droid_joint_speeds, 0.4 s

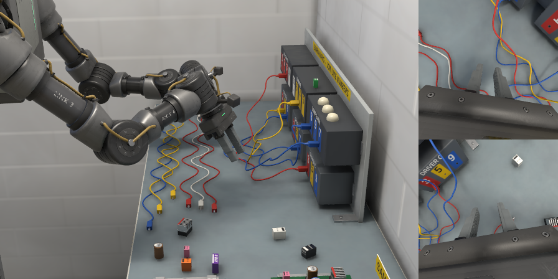R joints 40 -4 -34 76 -52 -99 114, 617 -52 159, 46 -22 -86, -51 -86 -5, 37. L joints 25 16 -28 82 32 -78 21, 643 350 100, 48 35 -81, 51 -86 -8, 23. Torso joints 931. Base. Camera 386 -1413 813, 11 91 -41, 99 -13 -2

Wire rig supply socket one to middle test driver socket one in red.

[-0.03, 0.00, -0.32, -0.16, 0.33, -0.13, 0.42, 0.66, 0.04, 0.10, 0.18, -0.28, 0.24, -0.02, 0.24, 0.79, 0.000, 0.000, 0.000, 0.000]
